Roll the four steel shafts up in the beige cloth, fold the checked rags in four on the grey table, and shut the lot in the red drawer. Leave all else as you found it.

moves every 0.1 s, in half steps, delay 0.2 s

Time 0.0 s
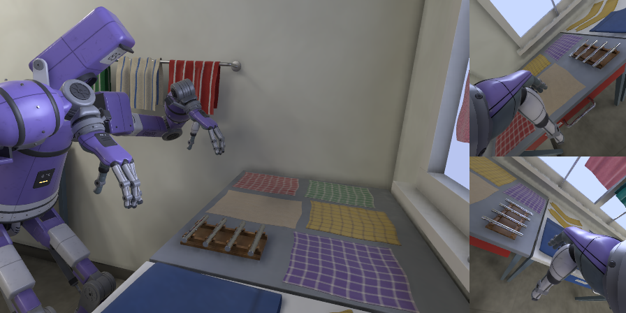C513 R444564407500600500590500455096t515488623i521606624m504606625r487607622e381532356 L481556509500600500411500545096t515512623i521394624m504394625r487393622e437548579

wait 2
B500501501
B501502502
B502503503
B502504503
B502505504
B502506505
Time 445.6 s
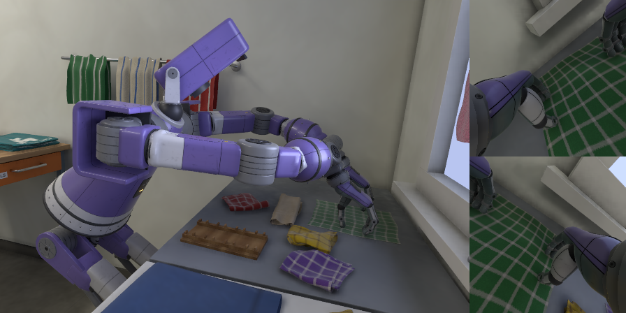C513 R598596455500600500593500464045t515517624i521577625m504577625r487577622e519542412 L615595497501600500407501536045t515483624i521423625m504424625r488422622e534532550

Lm500499501
hold
Lm500498501
Rt500503500i500497500m500498500r500497500 Lt500497500i500502500m500502500r500503500
Rt500505500i500495500m500495500r500495500 Lt500495500i500504500m500505500r500505500
Ri500495500r500495500 Li500504500r500505500
Rt500504500i500495500m500495500r500495500 Lt500496500i500504500m500504500r500505500
Rt500504500i500495500m500495500r500495500 Lt500496500i500504500m500504500r500505500
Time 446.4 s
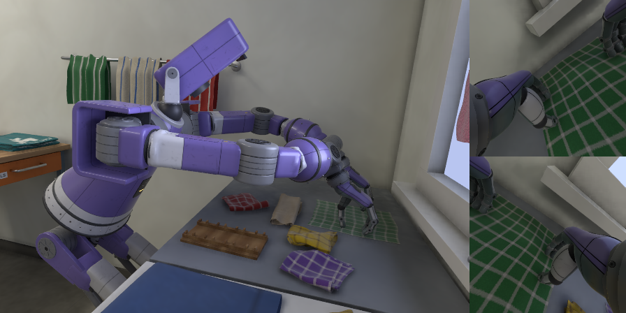C513 R598596455500600500593500464039t515519624i521574625m504574625r487573622e519542412 L615595497501600500407501536039t515481624i521426625m504427625r488426622e534532550

Ri500495500r500495500 Li500504500m500504500r500505500
Rt500504500i500495500m500495500r500495500 Lt500496500i500504500m500504500r500505500
Rt500504500i500495500m500495500r500495500 Lt500496500i500504500m500504500r500505500
Rt500504500i500494500m500495500r500495500 Lt500496500i500504500m500504500r500505500
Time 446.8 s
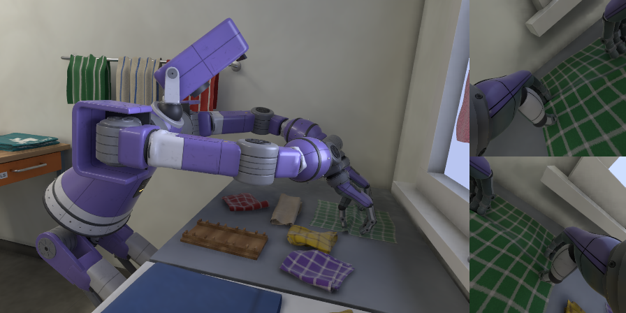C513 R598596455500600500593500464030t515523624i521568626m504568625r487567622e519542412 L615595497501600500407501536031t515478624i521431625m504432625r488432622e534532550

Rt500504500i500494500m500495500r500495500 Lt500495500i500504500m500504500r500505500
Rt500505500i500494500m500495500r500495500 Li500504500m500504500r500505500
Rt500505500i500494500m500495500r500495500 Lt501495500i500504500m500504500r500505500
R500508500t500505500i500494500m500495500r500495500 Lt501495500i500504500m500504500r500506500
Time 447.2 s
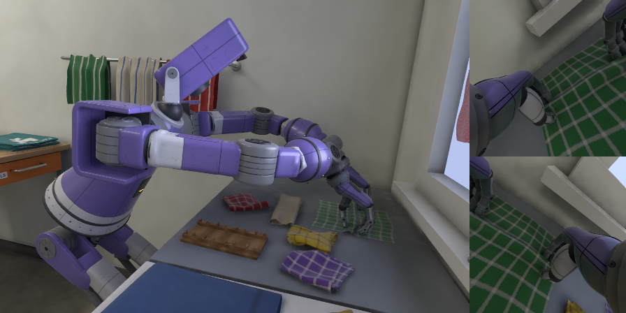C513 R598595455500600500593500464020t515526624i521561626m504562625r487561622e519542412 L615595497500600500407501536023t514474624i521436625m504437625r488438622e534532550

Rt500505500i500494500m500495500r500494500 L500508500t501495500i500504500m500504500r500506500
Rt500505500i500494500m500495500r500494500 Lt500495500i500504500m500504500r500506500
Rt500505500i500494499m500495500r500494500 Lt500495500i500504500m500504500r500506500
Rt500505500i500493498m500495500r500494500 Lt500494500i500504500m500504500r500506500
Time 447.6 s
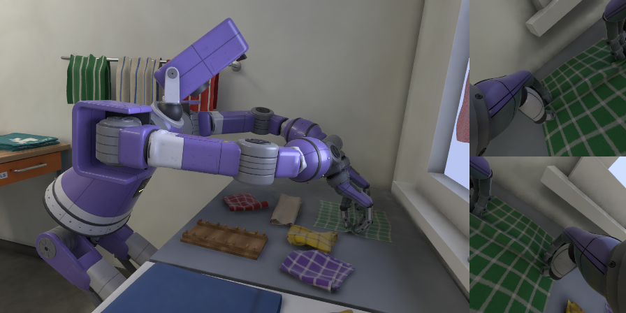C513 R598595455500600500593500464008t515532624i521554626m504556625r487554622e519542412 L615595497501600500407501536013t515470625i521441625m504442625r488445622e534532550

Rt500505500m500495500 Lt500494499i500504500m500504500r500505500
Rt501506500m500495500 L501508501t500493499i500504500m500504500
Rt502512496i499494498m501497498 Lt500494500i500505500m500505500
Rt503523491i498487495m501493496 Lt500495500i500505500m500504500
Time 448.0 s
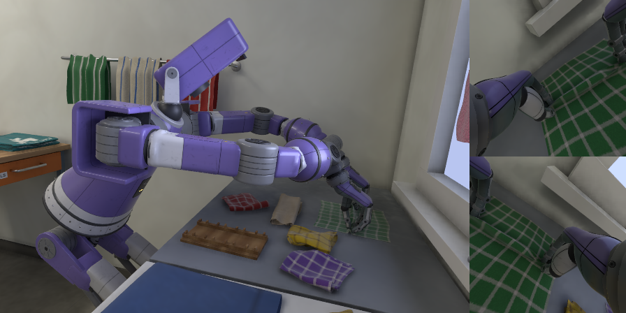C513 R598595455500600500593500464000t514535625i521550625m504550626r487548622e519542412 L615595497500600500407500536003t515464624i521446625m504447625r487452622e534532550

Rt504531486i498481492m501491495 Lt500494500i500505499m500505500
Lt500495499i500503499m500501499
Lt501484495i499509497m500505498
Ri499482492 Lt503473489i499515494m501508496
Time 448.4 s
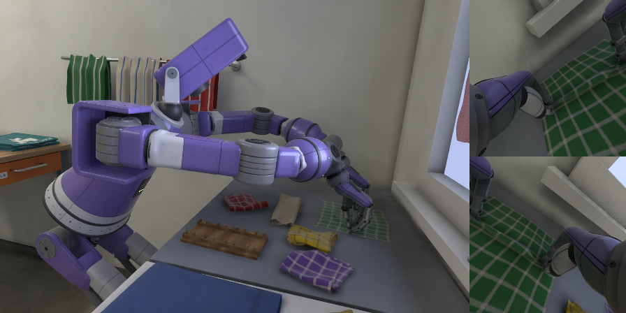C513 R598595455500600500593500464000t514536625i520549625m504549625r487547622e519542412 L615595497501600499407501536000t515463626i521448626m504450626r487453622e534532550

Lt504467485i498520491m501510495
hold
Rm501491495
Rt504531486
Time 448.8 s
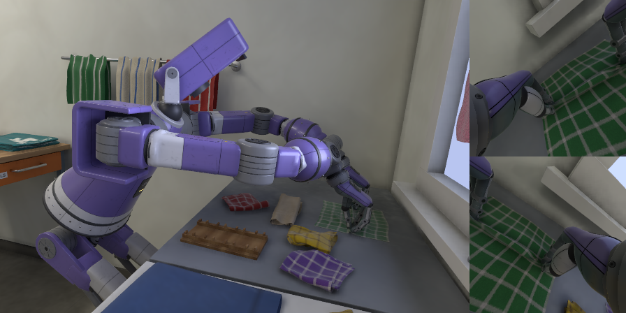C513 R598595455500600500593500464000t514536625i521549625m504549626r487547622e519542412 L615595497501600500407501536000t516462626i523448626m505449626r487453622e534532550

hold
hold
hold
R500504500 L499506501
R500500500 L499500501
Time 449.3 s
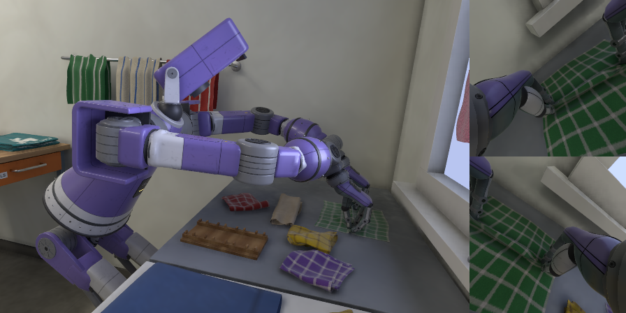C513 R598595455500600500593500464000t514536625i521549625m506549626r487547622e519542412 L615595497501600500407501536000t516462625i523448626m505449626r487453622e534532550

R501490499 L500490500
R500480497 L500480500
R499466499 L500468500
R500458500 L501458501
R503452500 L503450500
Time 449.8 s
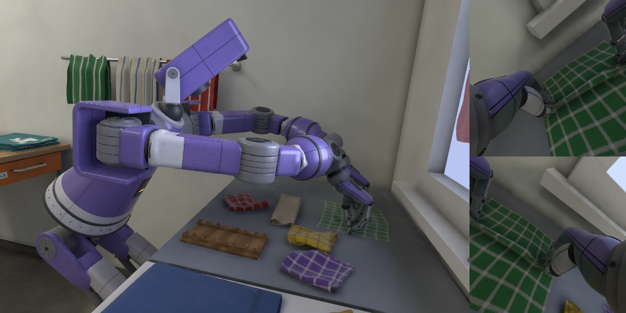C513 R598593455500600500593500464000t514537625i521549625m506549625r487547622e519540412 L615593497500600500407500536000t516461625i523448626m505451625r487453622e533531551

R506448497 L503448500500498500500e496470499
R507444496500498500500 L504444499e499470496
R508444494500496500500 L504444496501496501500
R514448491500496500500 L507446496501496501500
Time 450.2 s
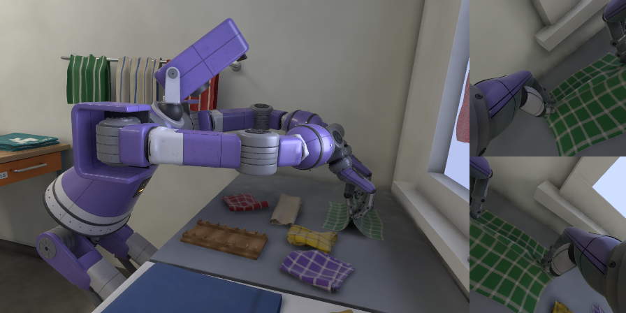C513 R599582454500600500593500464000t514537625i521549625m506549625r487547622e519534412 L615582497501600500407501536000t516461625i523448626m505451625r487453622e533526551

R520446488500494500500 L511446494500496500500
R522458488500494500500 L514460494500494500500
R527468487500494500500 L517470491500492500500
R528482488500494500500 L517480491500494500500
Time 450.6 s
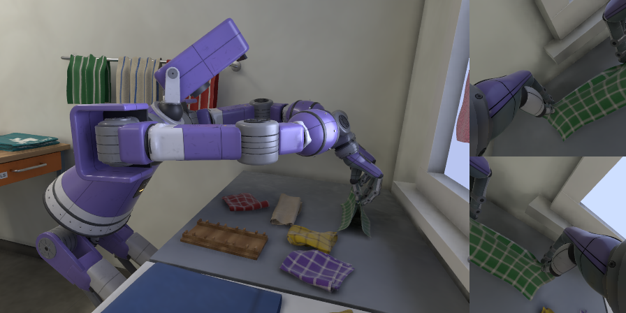C513 R602571453500600500595500467000t514537625i521549625m506549625r487547622e519529414 L617571496500600500406500533000t516461625i523448626m505451625r487453622e533522548

R524488490500494500500 L514488494500496500500
R515492493 L511492497500496500500
R510494496 L507496498
L504498499
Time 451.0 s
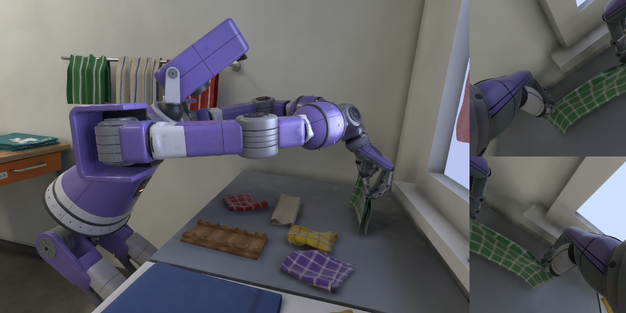C513 R607568451499600500596501471000t514537625i521549625m506549625r487547622e519528418 L620567494500600500404500529000t516461625i523448626m505451625r487453622e535521544

hold
hold
hold
hold
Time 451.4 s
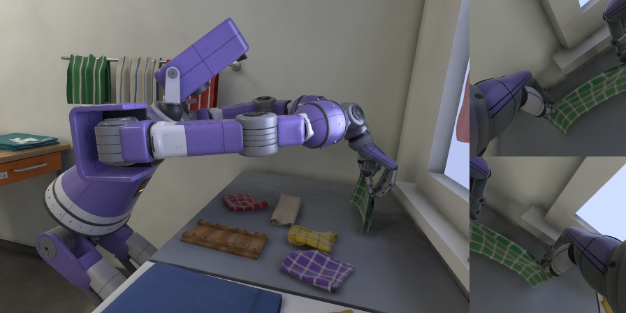C513 R608567450500600500596500471000t514537625i521549625m506549625r487547622e519528419 L621567494500600500404500528000t516461625i523448626m505451625r487453622e535521543

hold
R501500499500498500500
hold
hold
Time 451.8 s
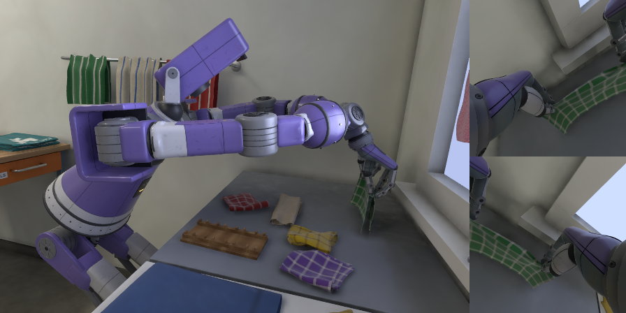C513 R608567450500600500596500471000t514537625i521549625m506549625r487547622e519528419 L621567494500600500404500528000t516461625i523448626m505451625r487453622e535521543

hold
hold
hold
hold
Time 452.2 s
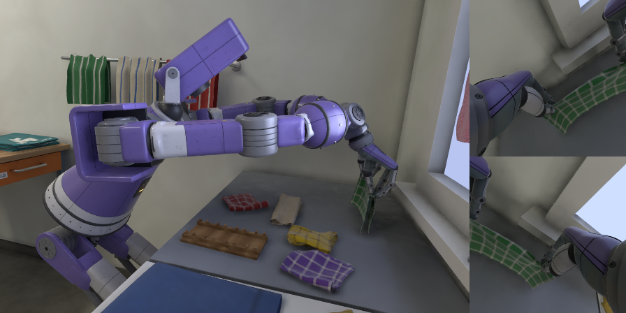C513 R608567450500600500596500472000t514537625i521549625m506549625r487547622e519528419 L621567494500600500404500528000t516461625i523448626m505451625r487453622e535521543

hold
hold
hold
hold
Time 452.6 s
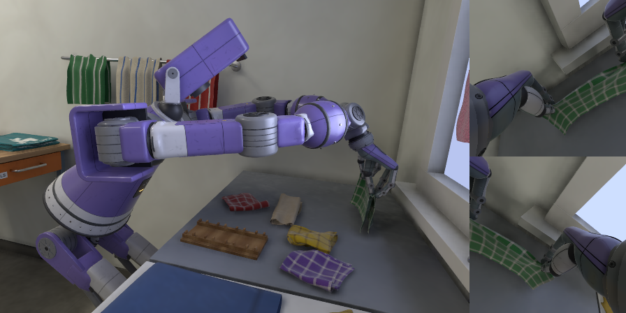C513 R608567450500600500596500472000t514537625i521549625m506549625r487547622e519528419 L621567494500600500404500528000t516461625i523448626m505451625r487453622e535521543

R497502500 L496502501
R493502502 L493502502
R486504503 L487504504
R482506505 L482506507
